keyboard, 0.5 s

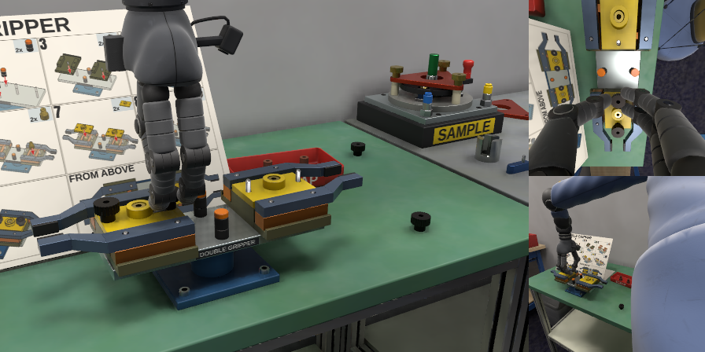R -99 242 575, 0 100 0, 41 0 -91, 14, tips 0 -20 177, 15 15 178, -15 18 179. Camera 362, 0 38 93, 100 0 0

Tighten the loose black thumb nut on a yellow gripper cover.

> a1 s2 q42 z12 thumb 0 -5 1 index 0 9 0 middle 0 5 0
